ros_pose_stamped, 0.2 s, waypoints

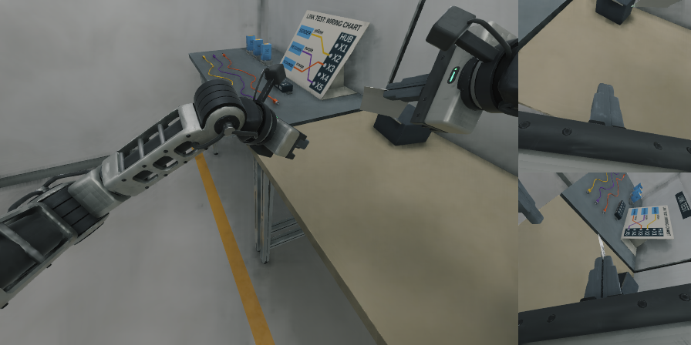R 509 -141 251, 82 36 -45, 54 -20 82, 0. L 511 -5 134, 57 -59 -57, -72 -69 0, 0. Base. Head 10 42. Camera 123 15 392, 73 13 -67, 17 -98 0
right_pose: {position: {x: 0.5085, y: -0.1413, z: 0.2511}, orientation: {x: 0.599, y: 0.604, z: 0.489, w: 0.192}}
right_gripper: {position: 0.0003}
left_pose: {position: {x: 0.5113, y: -0.0054, z: 0.1340}, orientation: {x: 0.816, y: -0.347, z: 0.425, w: 0.180}}
left_gripper: {position: 0.0000}
base: {forward: 0.0000, left: 0.0000, turn_left: 0.000}
head: {pan: 0.174, tilt: 0.733}

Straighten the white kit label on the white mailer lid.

right_pose: {position: {x: 0.5081, y: -0.1417, z: 0.2513}, orientation: {x: 0.599, y: 0.604, z: 0.489, w: 0.192}}
right_gripper: {position: 0.0000}
left_pose: {position: {x: 0.5115, y: -0.0065, z: 0.1340}, orientation: {x: 0.816, y: -0.347, z: 0.425, w: 0.180}}
base: {forward: -0.0102, left: 0.0000, turn_left: -0.059}
